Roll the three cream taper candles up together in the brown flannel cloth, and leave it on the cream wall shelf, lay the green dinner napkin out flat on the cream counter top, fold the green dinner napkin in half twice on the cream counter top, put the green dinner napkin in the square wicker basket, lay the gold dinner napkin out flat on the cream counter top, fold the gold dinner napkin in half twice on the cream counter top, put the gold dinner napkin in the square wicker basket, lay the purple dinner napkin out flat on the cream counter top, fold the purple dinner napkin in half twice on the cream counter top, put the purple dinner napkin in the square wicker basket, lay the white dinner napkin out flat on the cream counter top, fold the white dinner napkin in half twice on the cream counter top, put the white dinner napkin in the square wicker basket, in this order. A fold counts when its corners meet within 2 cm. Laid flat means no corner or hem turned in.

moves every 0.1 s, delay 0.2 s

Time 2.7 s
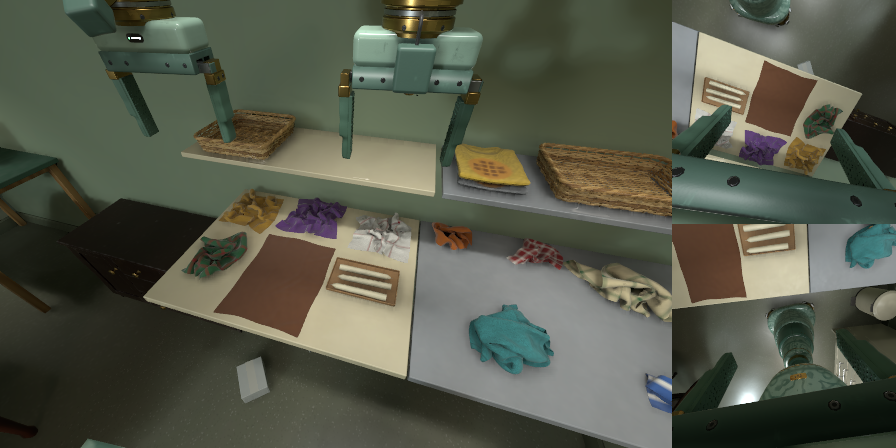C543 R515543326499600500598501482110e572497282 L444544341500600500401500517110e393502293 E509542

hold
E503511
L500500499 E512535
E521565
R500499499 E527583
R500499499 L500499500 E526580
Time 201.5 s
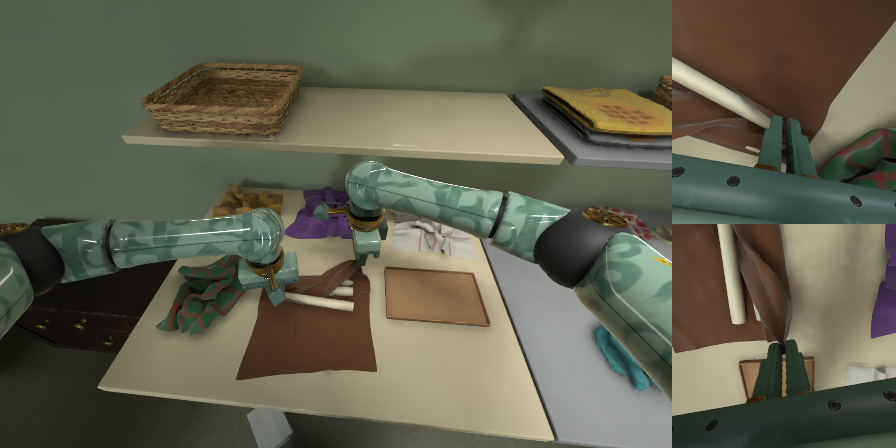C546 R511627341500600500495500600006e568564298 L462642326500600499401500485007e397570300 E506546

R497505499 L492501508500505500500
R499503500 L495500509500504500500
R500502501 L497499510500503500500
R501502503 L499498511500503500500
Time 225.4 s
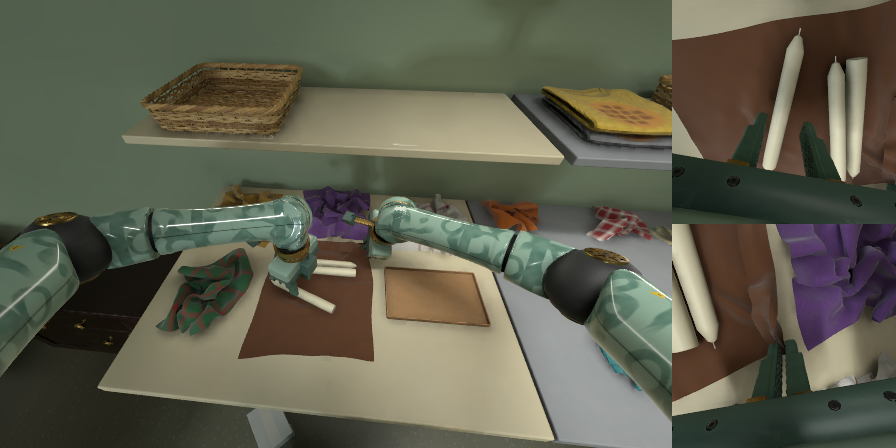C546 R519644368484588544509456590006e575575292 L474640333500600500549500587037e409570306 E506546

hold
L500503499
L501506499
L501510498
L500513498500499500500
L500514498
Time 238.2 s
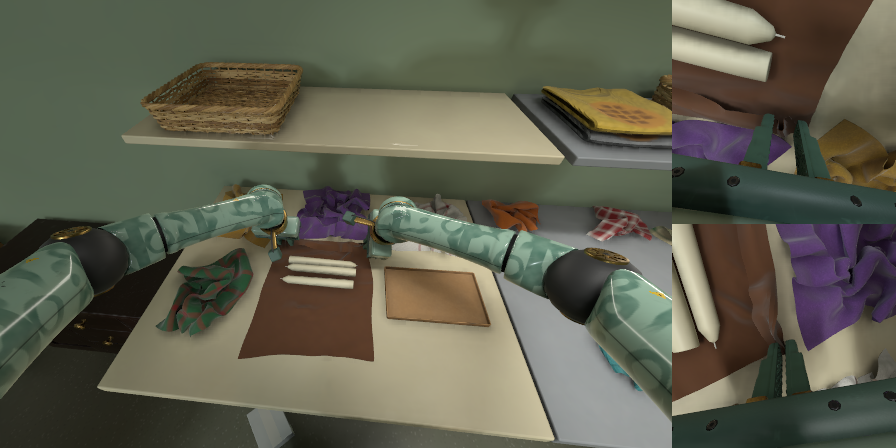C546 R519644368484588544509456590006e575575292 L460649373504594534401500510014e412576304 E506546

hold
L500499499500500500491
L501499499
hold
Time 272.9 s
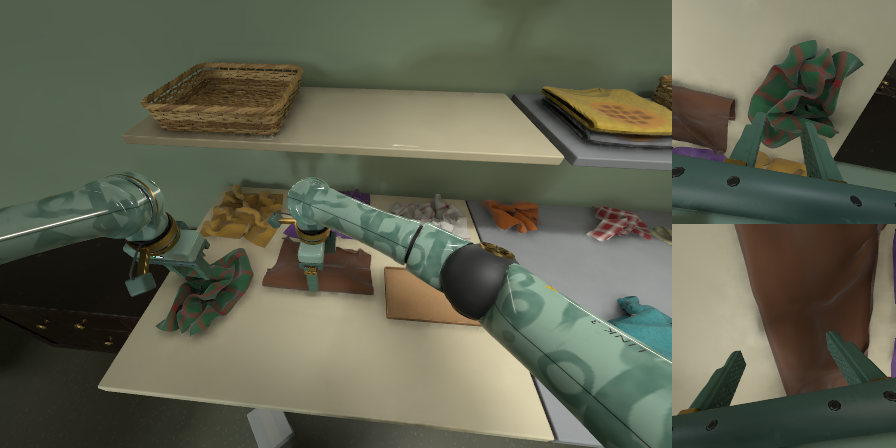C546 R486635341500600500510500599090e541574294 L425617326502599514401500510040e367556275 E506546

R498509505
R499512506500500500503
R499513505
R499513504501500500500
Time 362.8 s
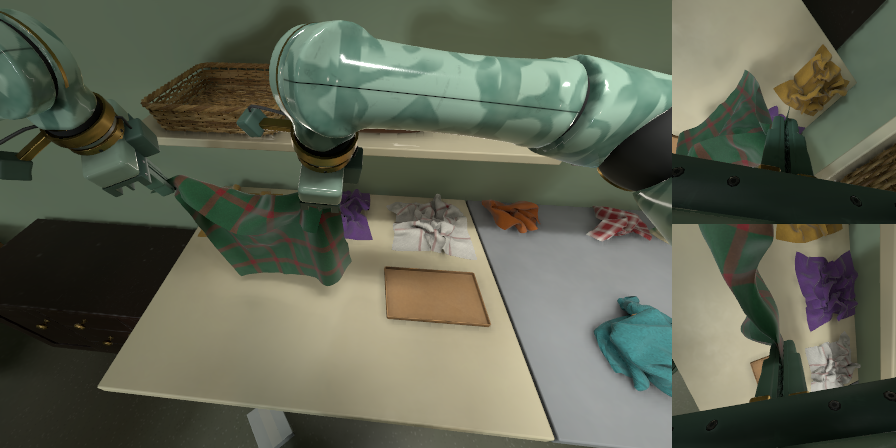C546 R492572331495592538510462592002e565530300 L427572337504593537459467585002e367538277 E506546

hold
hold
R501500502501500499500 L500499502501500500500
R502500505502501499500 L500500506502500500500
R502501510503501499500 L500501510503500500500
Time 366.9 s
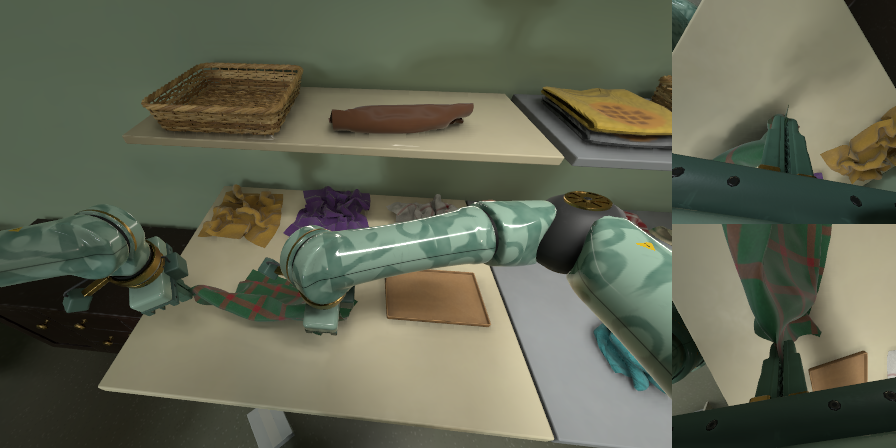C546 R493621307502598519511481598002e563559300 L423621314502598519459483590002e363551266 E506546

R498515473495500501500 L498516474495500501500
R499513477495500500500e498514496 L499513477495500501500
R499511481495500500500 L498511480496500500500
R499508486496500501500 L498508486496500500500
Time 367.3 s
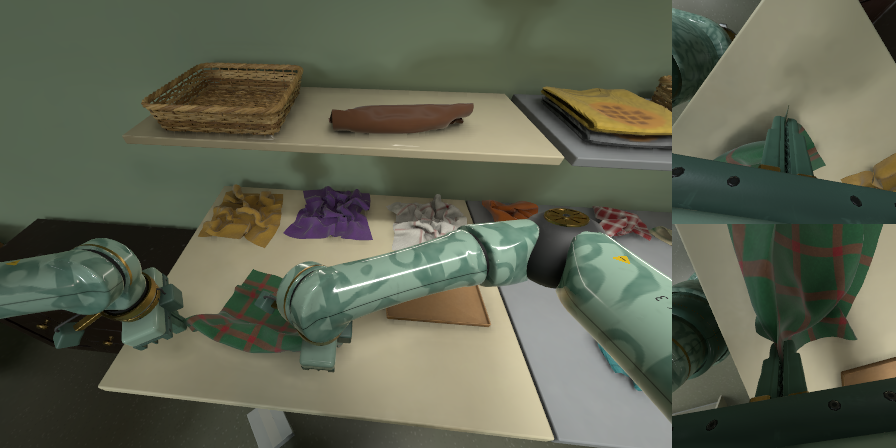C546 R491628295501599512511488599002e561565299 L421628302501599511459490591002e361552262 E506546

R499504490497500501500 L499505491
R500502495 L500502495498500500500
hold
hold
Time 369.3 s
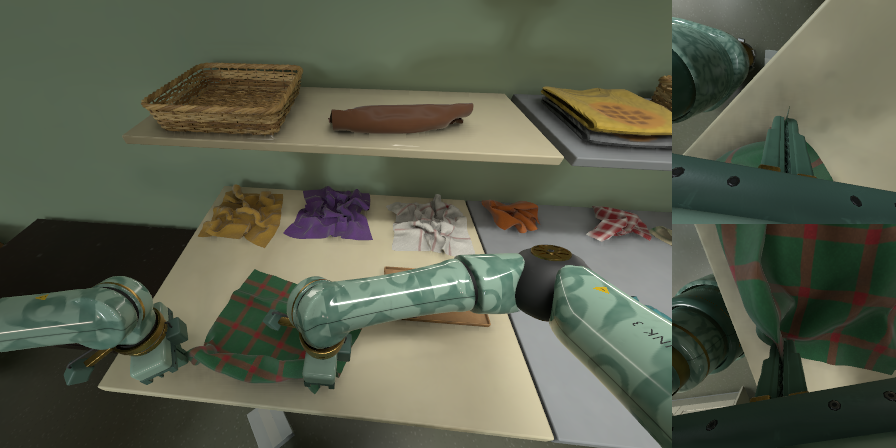C546 R491642289499600493510507599002e563576294 L420643293500600502455498589002e362556263 E506546

R500509501497500501500 L500510497499498500500
R500506500497500501510 L500506497499499500500e502500505
R500502500498500500500 L500502499e501498504
L500500500
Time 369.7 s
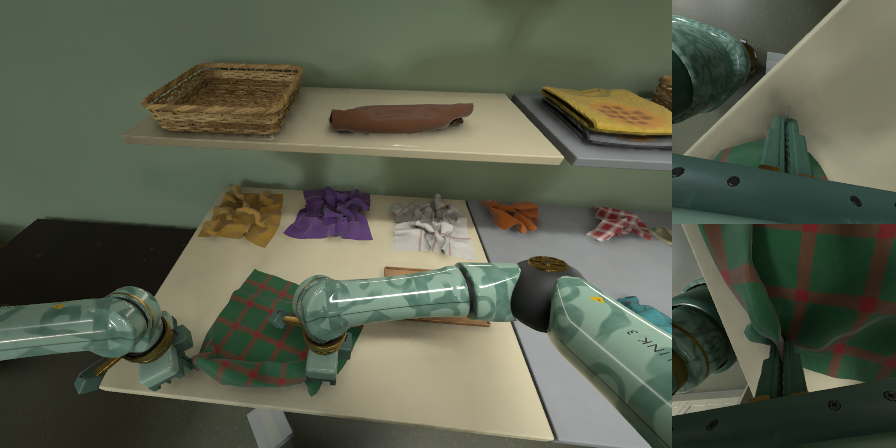C546 R491647290498599487510513599002e563579292 L420648291500600500452500588002e363558264 E506546

hold
hold
hold
hold
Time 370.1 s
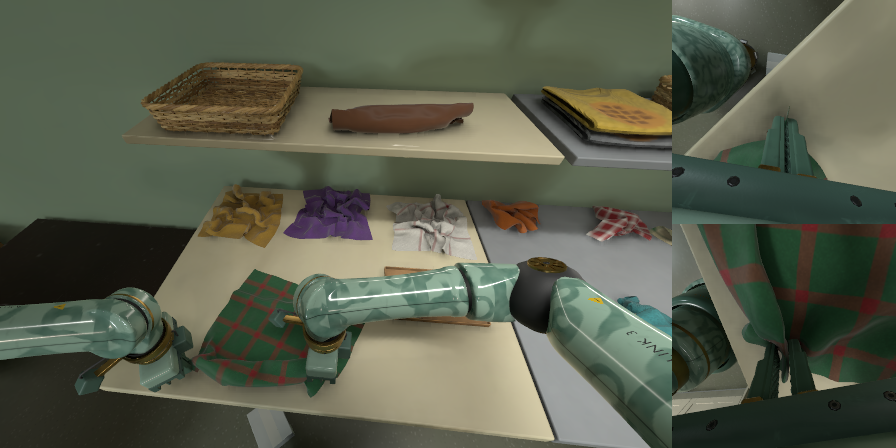C546 R491647290498599486510514598012e563580292 L420648291500600500452500588002e363558265 E506546

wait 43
R500499500500500500511
hold
R500498500500500500512
R500497499
R501495500
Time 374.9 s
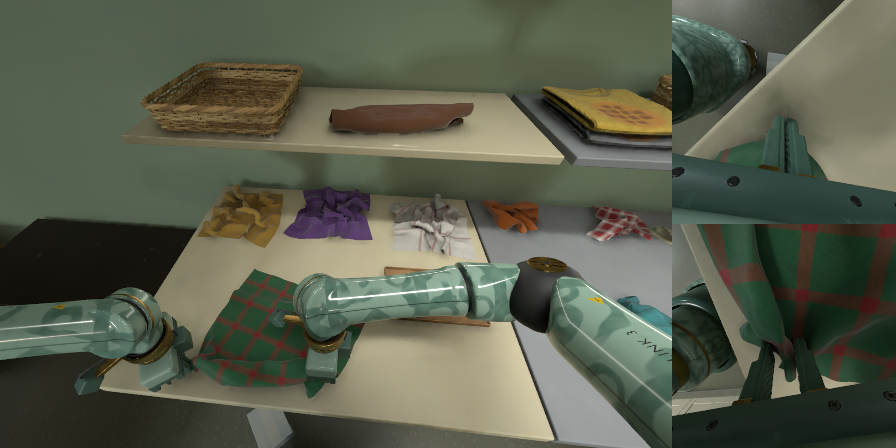C546 R491647290498599486510514598023e563580292 L420648291500600500452500588002e363558265 E506546

R503492503501502500500
R505488506503505499504
R508483510504506499500
R511478514504507499500
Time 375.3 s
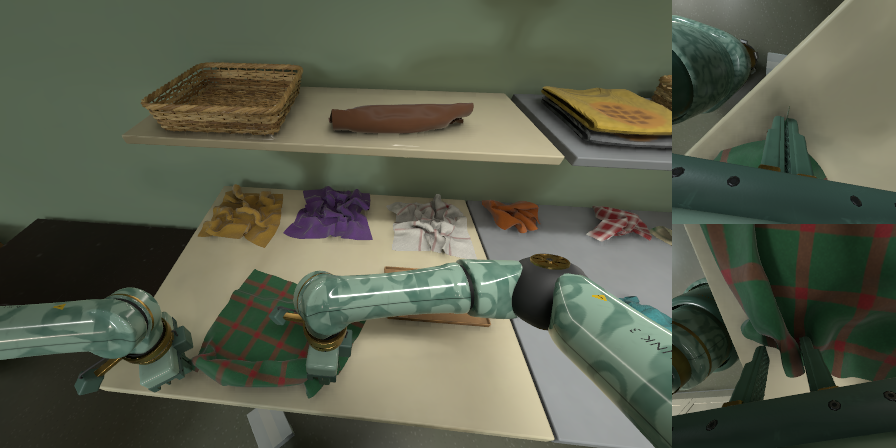C546 R492645291498599487512513598035e563578293 L420648291500600500452500588002e363558265 E506546

R513475517504508499500
R514474517504509499504e514481505
R514475517504508499500e514482504
R513477516504507499500e511482504
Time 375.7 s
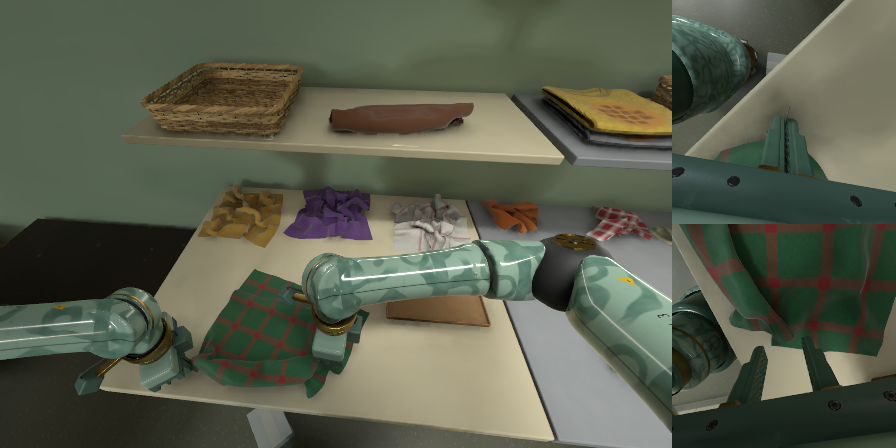C546 R496636296499600493522507597039e568571296 L420648291500600500452500588002e363558265 E506546

R510483511503507499500
R506489508502506499500
R503494504
R501498501501501500503
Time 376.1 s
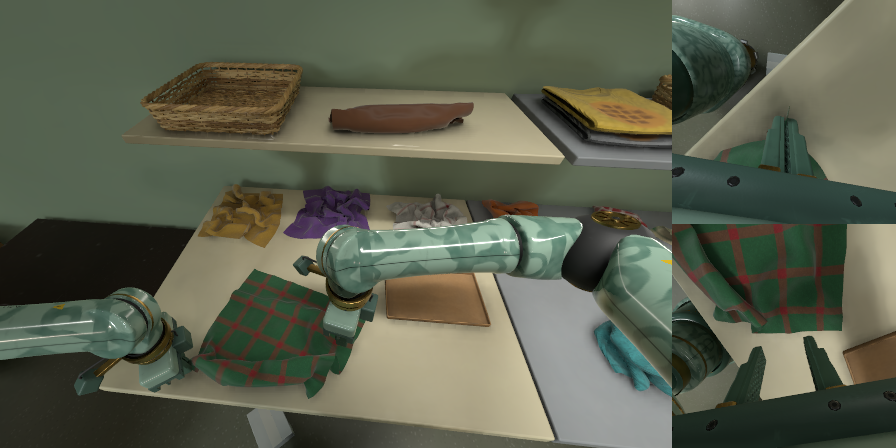C546 R502626303499600499533501594043e573563297 L420648291500600500452500588002e363558265 E506546

hold
hold
hold
hold
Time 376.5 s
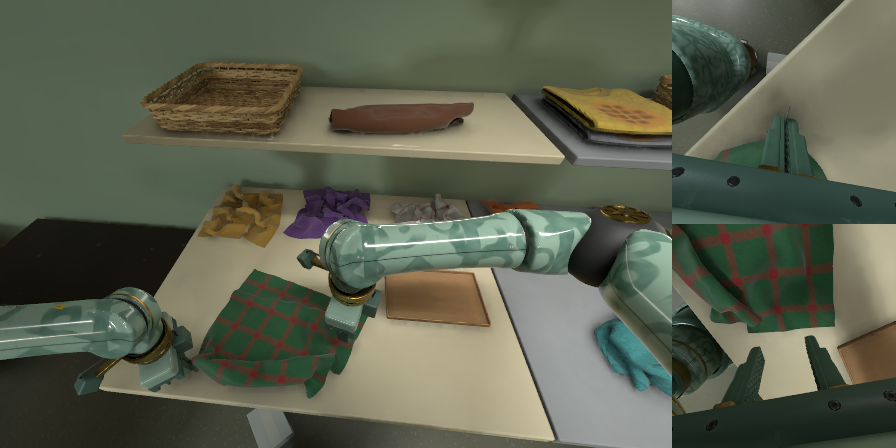C546 R502625304499600500536500593046e574562297 L420648291500600500452500588002e363558265 E506546

R501502503501503500492
R502506507502506500484
R505511512503508500500
R506516515504510500493
R507519519505511500500
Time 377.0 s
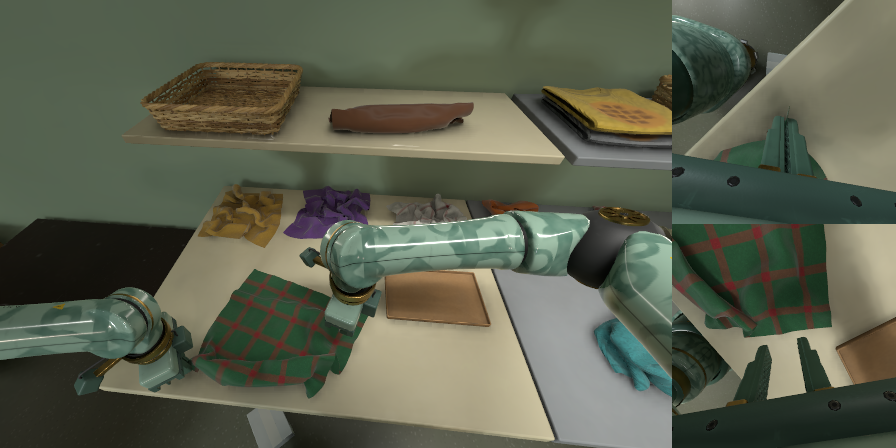C546 R503627306500600502542498591030e574562297 L420648291500600500452500588002e363558265 E506546

R507521520505511501492
R507522519505510501500
R507521518505510500494
R505519513504509500500
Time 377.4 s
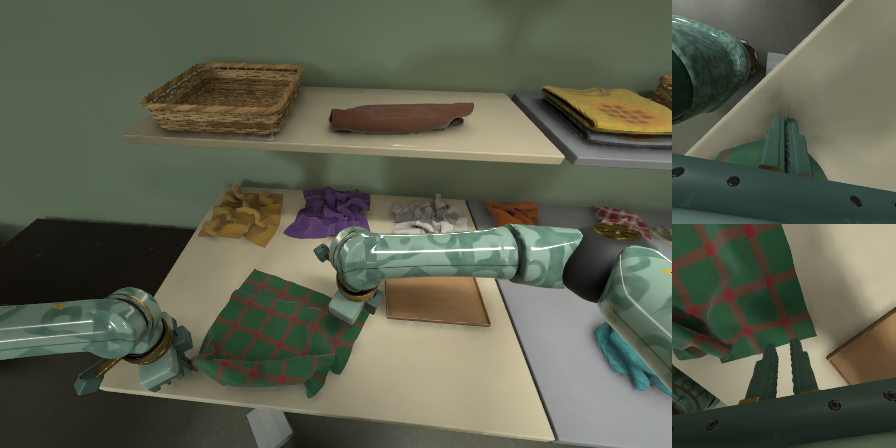C546 R506635314500600509556493583015e575567295 L420648291500600500452500588002e363558265 E506546

R503517508503507501500
R501514504502504501500
R501512501
R500512500
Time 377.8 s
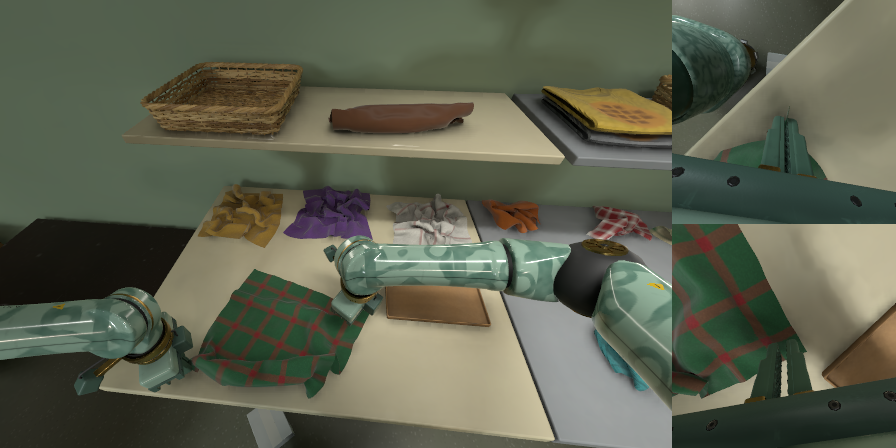C546 R508644319501599513565489575008e575572293 L420648291500600500452500588002e363558265 E506546

R500511500
R500508499
R500505500
hold
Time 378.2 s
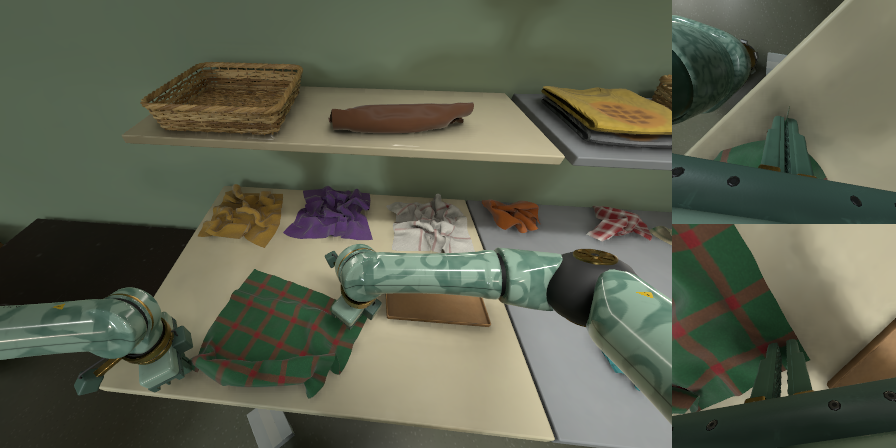C546 R508648320501599514565489575008e574575292 L420648291500600500452500588002e363558265 E506546

hold
R501504501 L501500500500499500500
R501504502501499500500 L502500500
R501504505501498499500 L503500500500499500500
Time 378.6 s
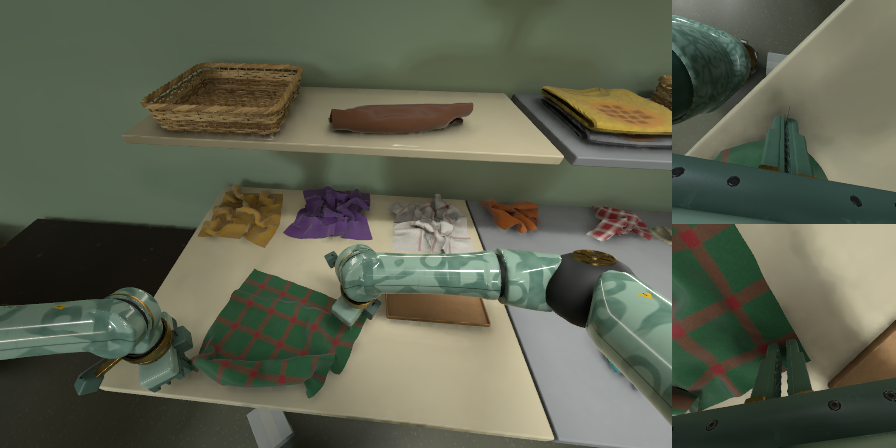C546 R508649320501599514565489575008e574576292 L420648291500600500452500587002e363558265 E506546

R502504509501497499500 L503500500499498500500
R502504512502497499500 L505500500
R503504513502497499500 L506499501500498500500
R503504515502497499500 L507499500
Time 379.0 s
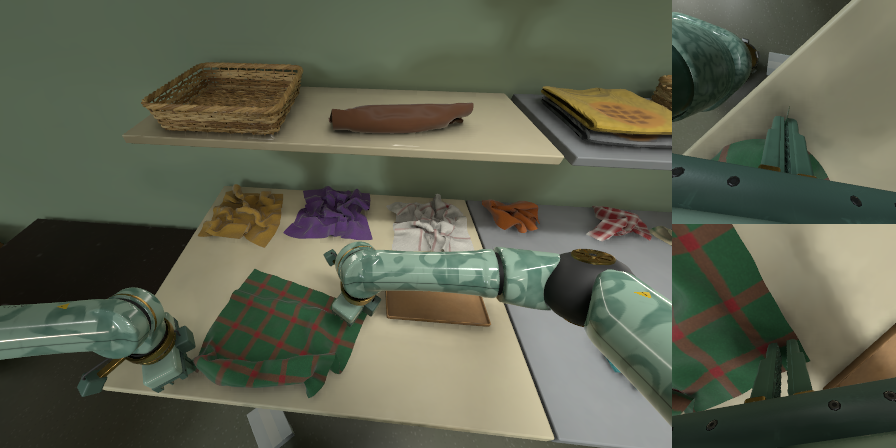C546 R508649322501599514563488577008e574576293 L422648291500600500449500586002e364558266 E506546

R503504517502497499500 L508500499500498500500
R503504518502496499500 L508500499500497500500
R503504518502496499500 L509500500
R503504519502496499500 L509500500500498500500
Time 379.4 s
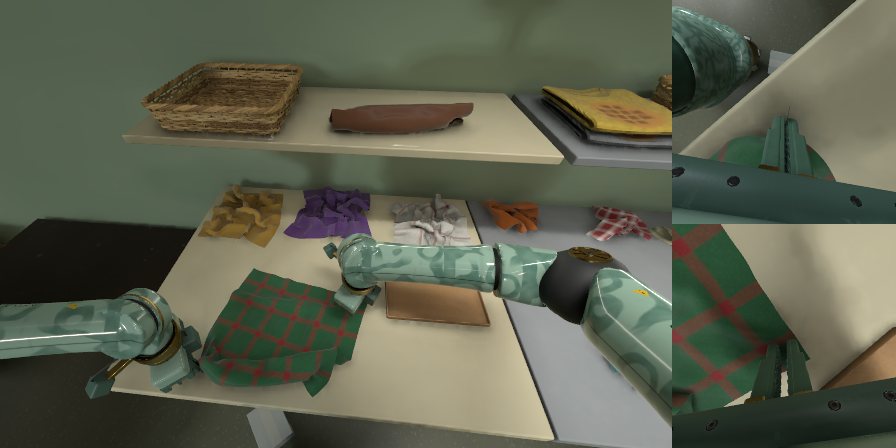C546 R509648328502599516559486580008e573575293 L425648291500600500447500585002e365560268 E506546

R503505520503496499500 L509499500500497500500
R503505520503496498500 L510499500
R503505520502496498500 L510500500500498500500
R503505520502496499500 L509500500500497500500
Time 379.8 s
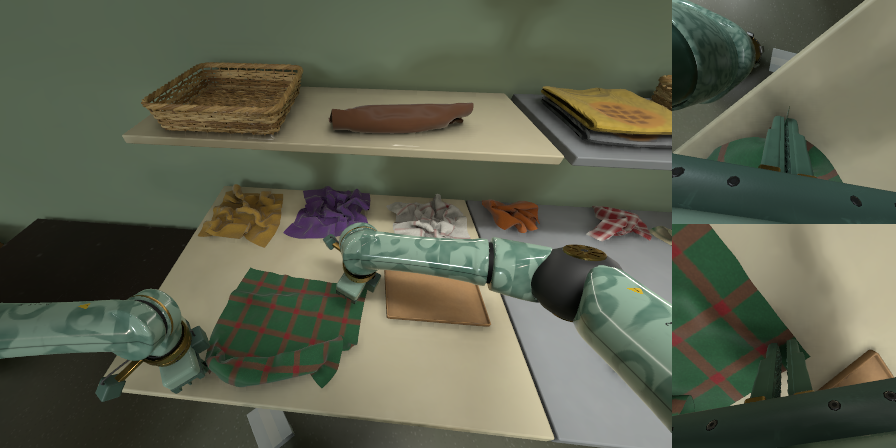C546 R510648336502598519553483583008e571575294 L429648290500600500444500583002e367562271 E506546

R504505519502496499500 L509500500
R503505517502496499500 L508500499500498500500
R503505517502497499500 L508500499500498500500
R503505516502497499500 L507500500500498500500
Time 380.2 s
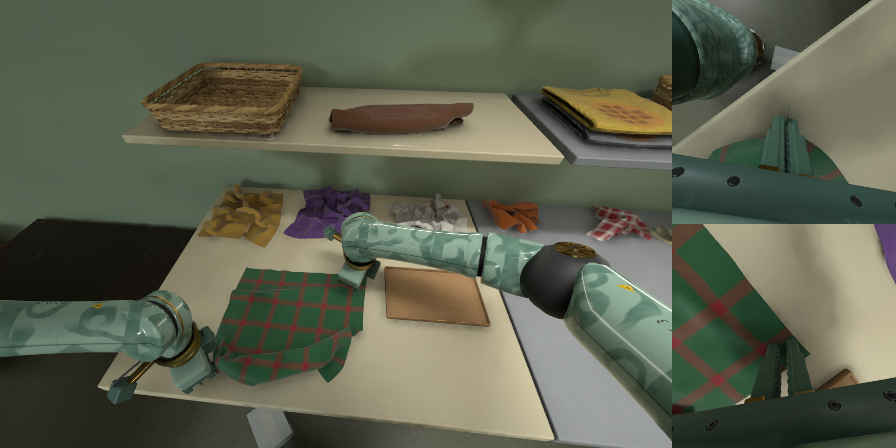C546 R511648344502598520548481586008e568574295 L432648290500600500441500581002e369564274 E506546

R503505514502497499500 L507500500500498500500
R502505511502497499500 L506500500500498500500
R502506509502497500500 L505499500499498500500
R502506507502498500500
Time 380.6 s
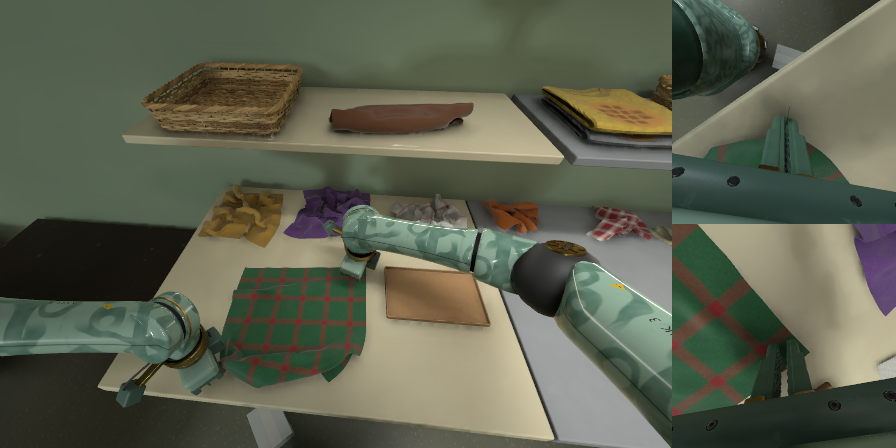C546 R512648350503598522544479587008e565574295 L435648290499600500439499579002e370566276 E506546

R502506505502498499500 L502500501500499500500
hold
R502506502
hold
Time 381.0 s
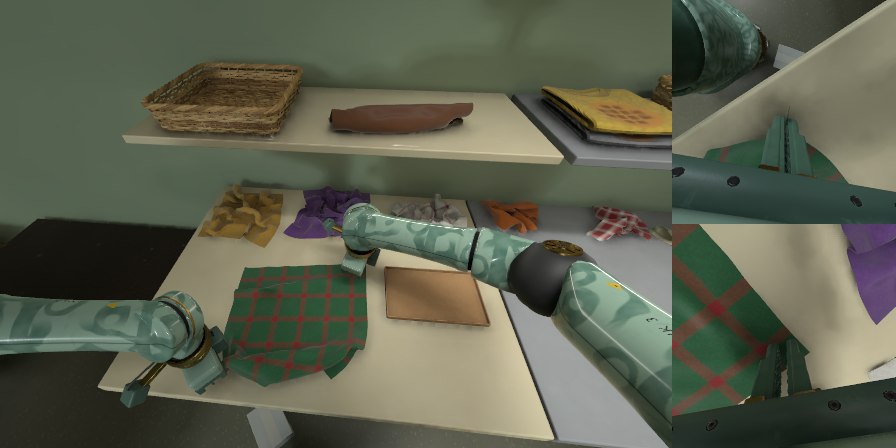C546 R512648352502597524541477589008e564574295 L437648290499600500437500578002e371566277 E506546

hold
hold
R502506501500500500500
L500500501
L500500502
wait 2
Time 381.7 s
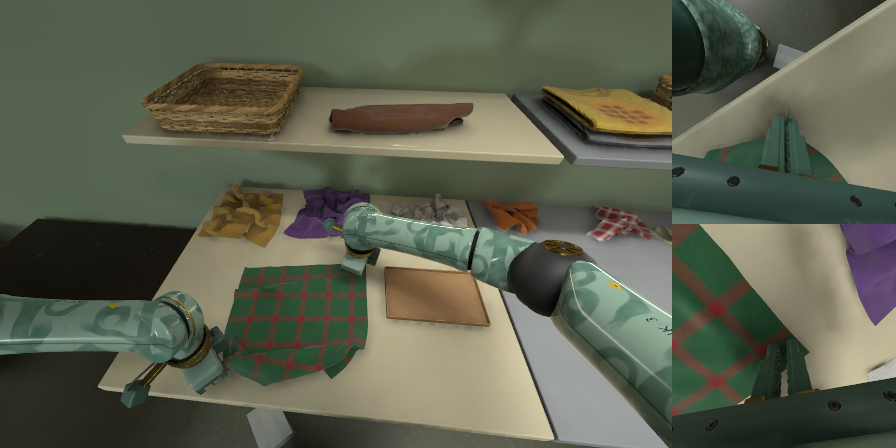C546 R512648352502597524541477589008e564574295 L436648290499600500437500578002e371566277 E506546

hold
R501502500500501500504
R501498499500502500508
R501492497499502501500
R500486495499503501504
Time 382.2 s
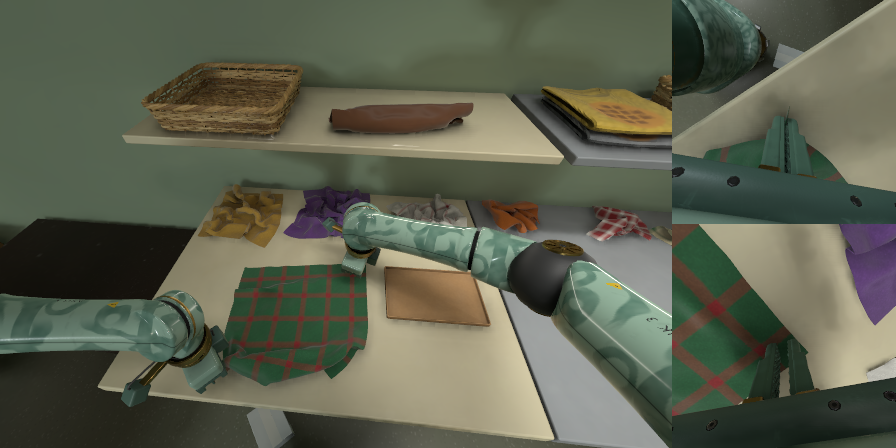C546 R512648352502597524541478588012e564574295 L436648290499600500437500578002e371566277 E506546

R500483494499504501500
R499484494498504501504
R499487491497507501500
R498489487498510501503
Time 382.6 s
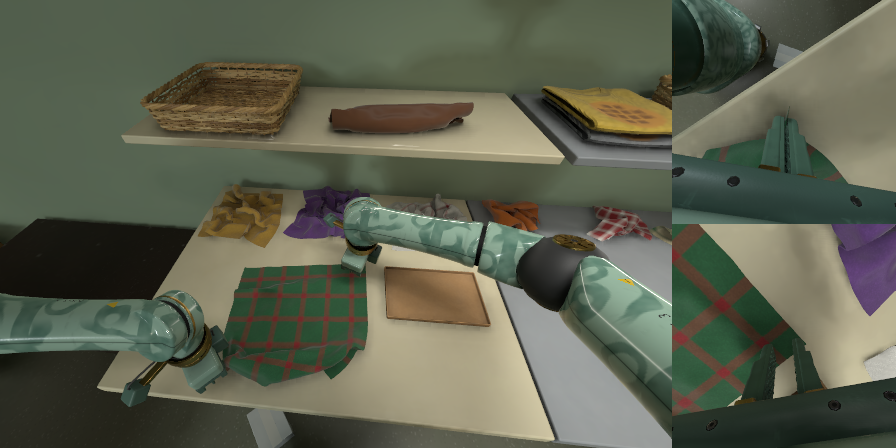C546 R512643350502597522545479587020e566572296 L436648290499600500437500578002e371566276 E506546

R497489480498512502500
R495490475497514502504
R494490470497515502500
R493490466497516502503
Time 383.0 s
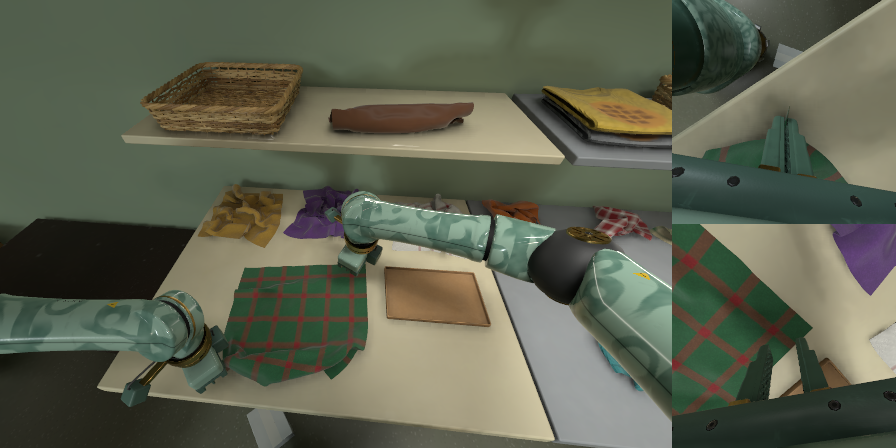C546 R511638344502598519557483580027e569569296 L436648290499600500437500578002e371566276 E506546

R492491463497516502500
R491492461497517502504
R491492460496517502500
R491493460496517502503
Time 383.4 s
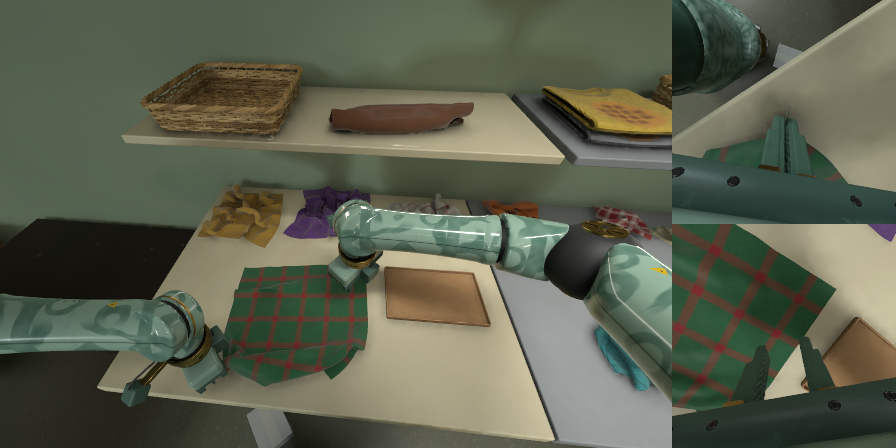C546 R507634330503599515575488565034e572567296 L436648290499600500437500578002e371566276 E506546

R490494461496518503500
R491495463497518503504
R491497467497517502500
R491499469496516502500
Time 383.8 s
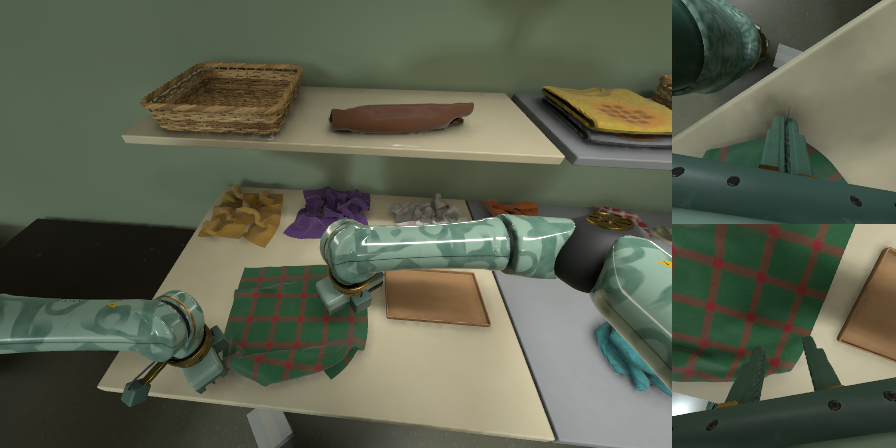C546 R503631314502600509590494544041e572564297 L436648290499600500437500578002e371566276 E506546

R491502472496516502500
R492507474497516501500
R492512475497517501500
R492514477497517501500
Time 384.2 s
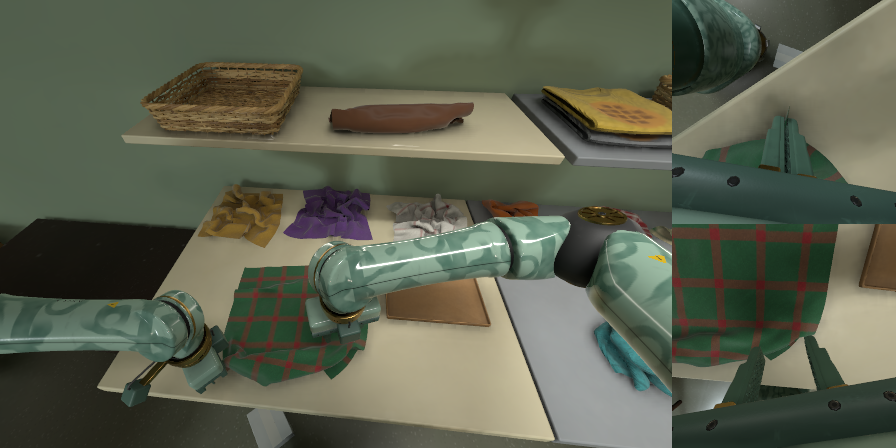C546 R499630300501600505598498520045e569563298 L436648290499600500437500578002e371566276 E506546

R494513482498515500500
R496509488498512500500
R498505494499507501500
hold
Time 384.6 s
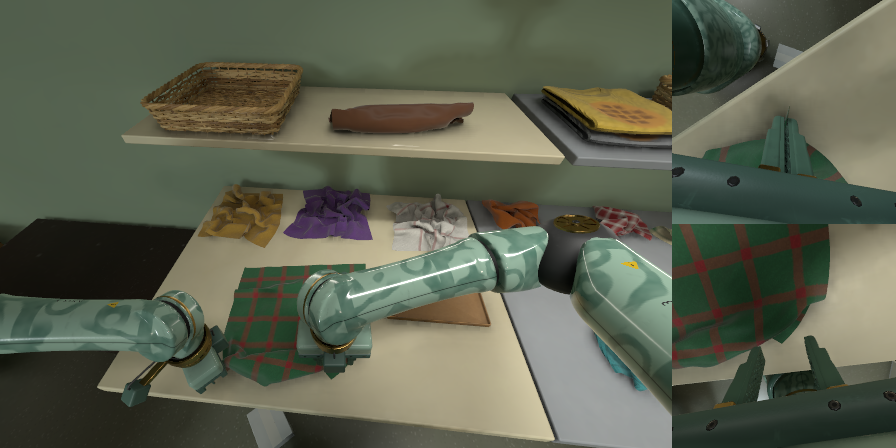C546 R496636291501600501600499495045e565566298 L436648290499600500437500578002e371566276 E506546

hold
hold
R500502499500500500485
R500506498500500500470
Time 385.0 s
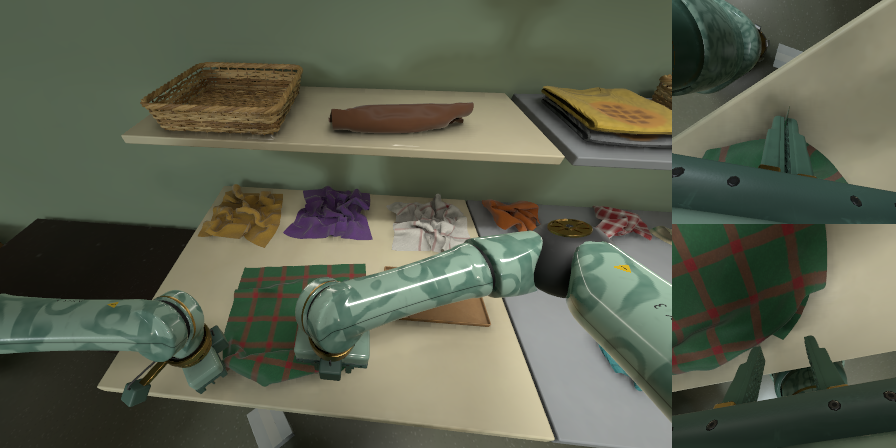C546 R495637290500600500599500489045e565567297 L436648290499600500437500578002e371566276 E506546

R500510498
R500513497500500500485
R500515497
R500514498
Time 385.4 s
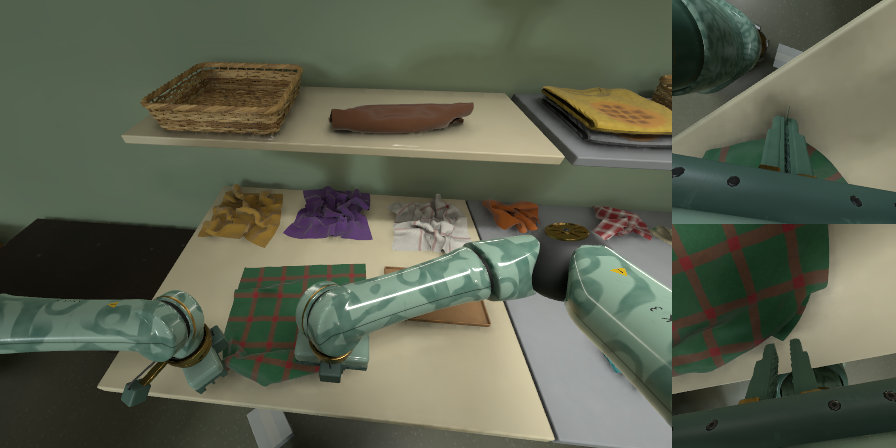C546 R495640289500600500599500489015e565569297 L436648290499600500437500578002e371566276 E506546

R501513499
R501512499
R500510499
R500507500
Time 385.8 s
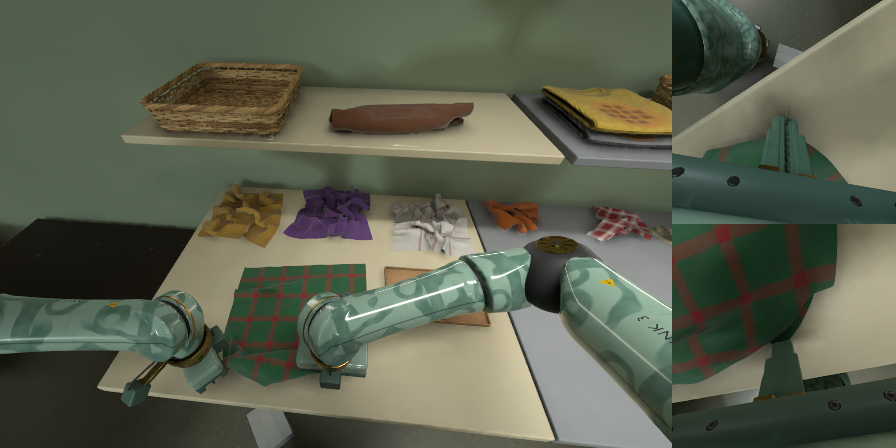C546 R495646288500600500599500489000e564573295 L436648290499600500437500578002e371566276 E506546

R500504500
R500501499500499500500
R501501499500497500500
R502501498500494500500 L500499499
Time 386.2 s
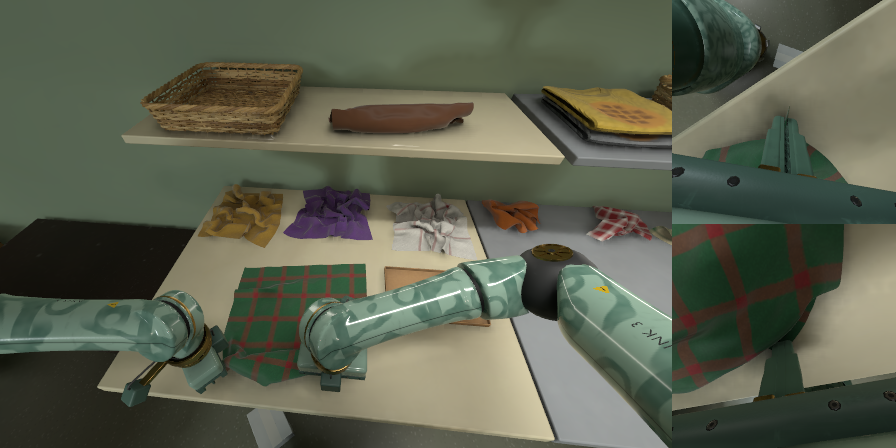C546 R495649288500600500599500489000e564575294 L436648290499600500437500578002e371566276 E506546

R504501496500492500500 L500498498
R506501495500491500500 L500497498
R508501494500490500500 L499496499
R509501493500489500500 L499496499
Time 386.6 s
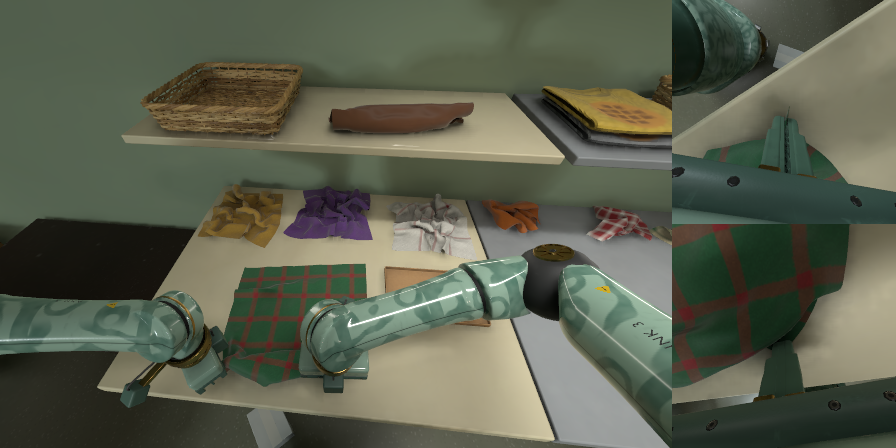C546 R496649288500600500600500497000e565575294 L436648289499600500437500578002e371566276 E506546

R509501492499488500500 L499496498
R510501493499488499500 L499496498
R510501494500488499500 L500496498
R509501494500488500500 L500496498
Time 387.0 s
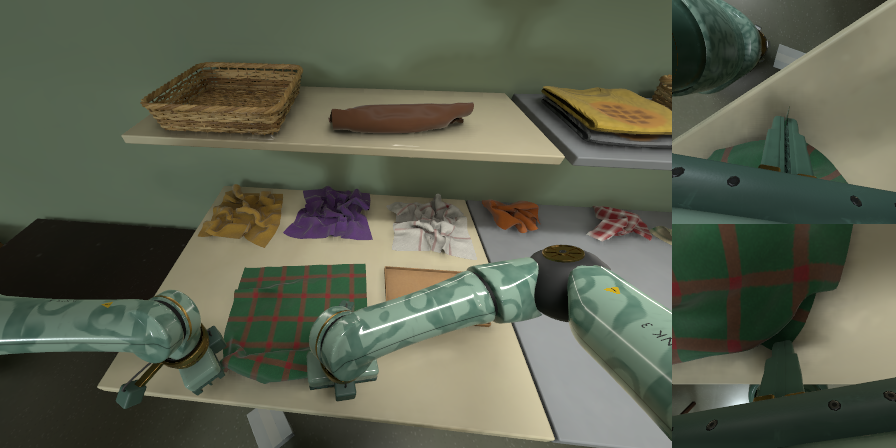C546 R499649285499600500599501513000e568575294 L436646289499600500437500578002e371565276 E506546

R509501495500489500500
R510501496500489500500 L500498499
R511501496500488500500e510502496 L500499498
R512501496500488499500e510502496
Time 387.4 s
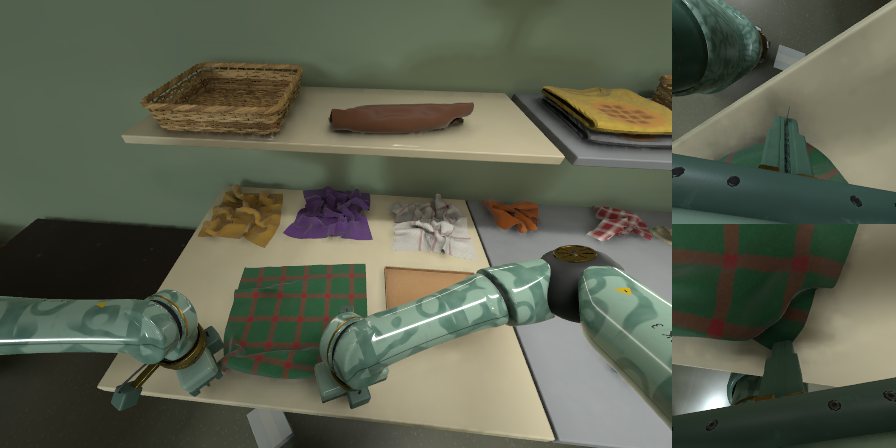C546 R503649283500600500595500530000e571575293 L436645288499600500437500578002e370565275 E506546

R511501496499488499500
R511501496499488500500 L500500499
R510501497500488500500
R509501497500489499500
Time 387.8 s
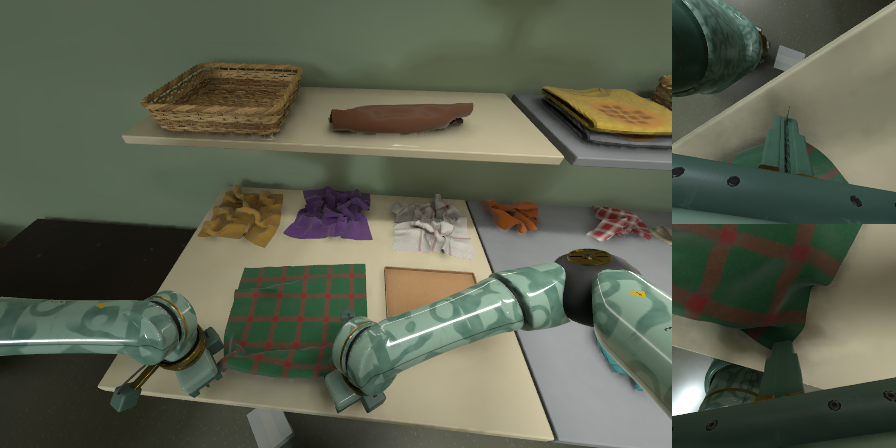C546 R507649281500600500589500546000e575575292 L436645288499600500437500578002e370565275 E506546

R507501498500491499500
R505501498500493500500
R503501499500496500500
hold
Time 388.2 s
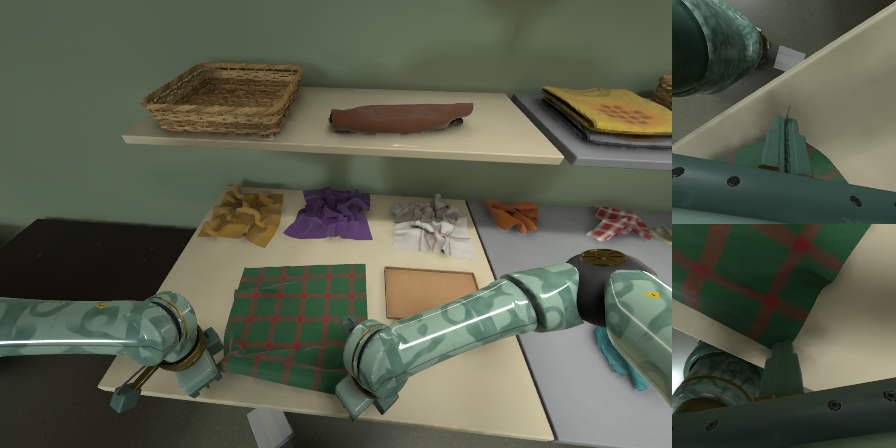C546 R510649280500600500580500560000e578574291 L436645288499600500437500578002e370565275 E506546

hold
L499501499
L500503499
L500506499
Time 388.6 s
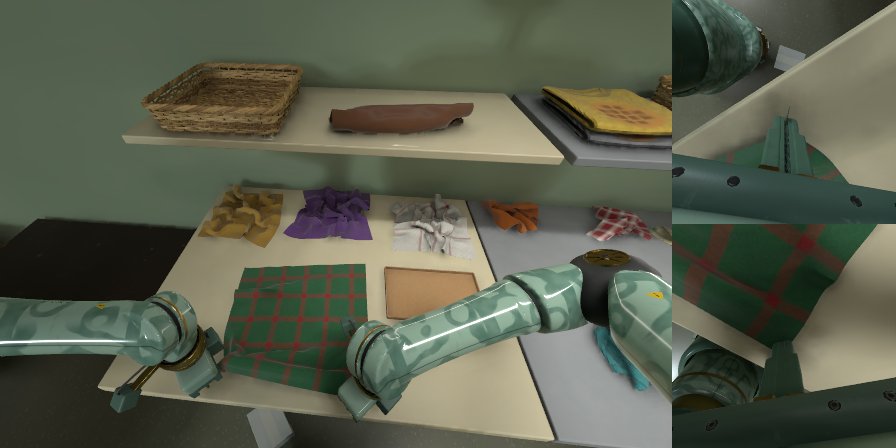C546 R511649280500600501578500563000e579574291 L436645288500600500437500578002e370565275 E506546

L501507498
L501507498
L501506499500500499506
L501504499
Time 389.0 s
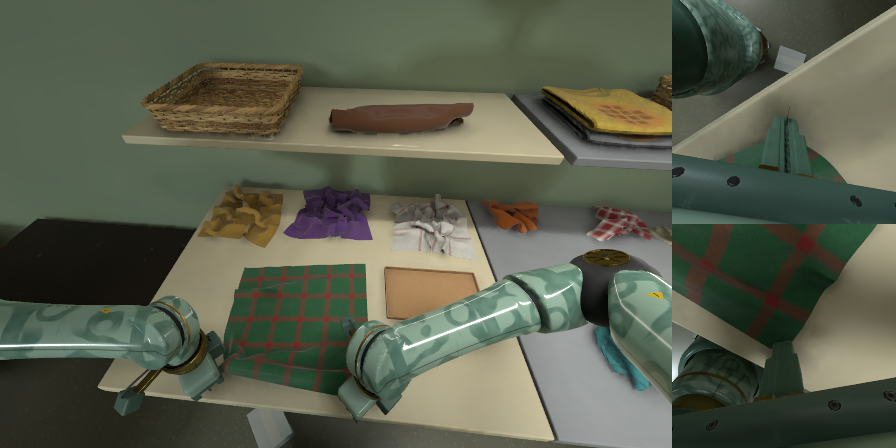C546 R511649280500600500578500563000e579574291 L436648287499600500437500578002e371566275 E506546

L500501499500500500511
hold
L500499499500500500511
hold
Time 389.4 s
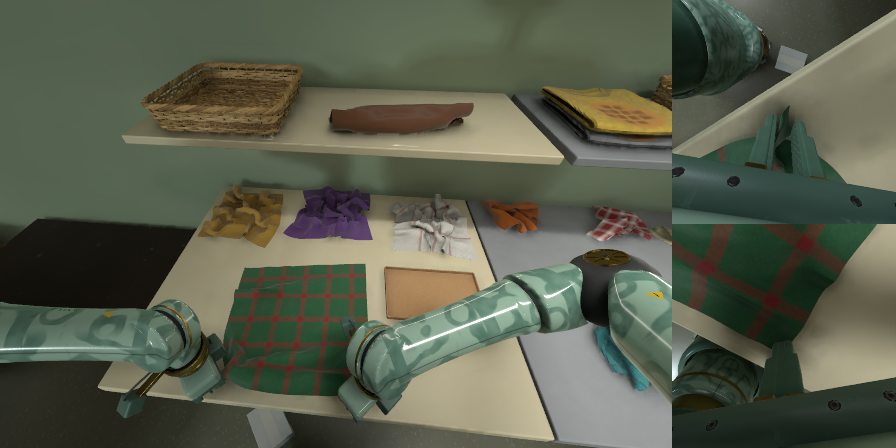C546 R511649280500600500578500563000e579574291 L436649287500600500437500578018e371567275 E506546

L499499500500500500506
L499498500
L499497500
L499492501500501500500
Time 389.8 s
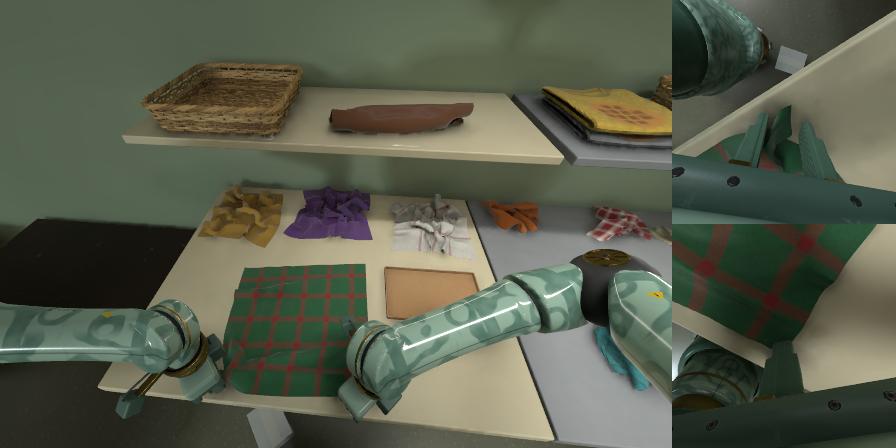C546 R511649280500600500578500563000e579574291 L436649287500600500437500578035e370567275 E506546

L499486502500503500500
L499482502500504500500
L499481502500504500500
L499484503500504501500
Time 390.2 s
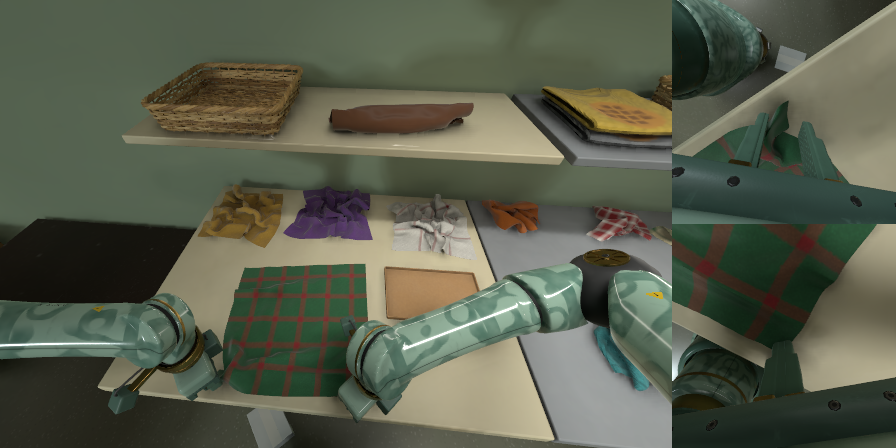C546 R511649280500600500578500563000e579574291 L435645287500600500440500580035e370565274 E506546

L500489505500505501496
L500495508501508501500
L500499512502511501496
L501500518503513501500
